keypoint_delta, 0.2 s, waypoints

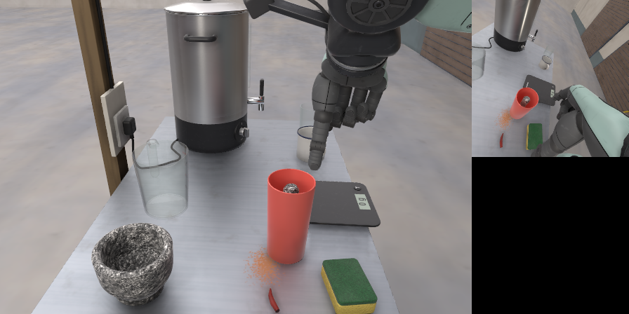R 115 207 430, -9 100 3, 35 0 94, 71, tips 15 -12 123, 16 105 124, 6 44 76, -10 39 69, -22 39 61. Camera 504, 0 48 88, 100 0 0

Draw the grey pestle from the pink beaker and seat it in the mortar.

R502498504504501518487499486t500514501i500488501m500500498r500501497l500500499
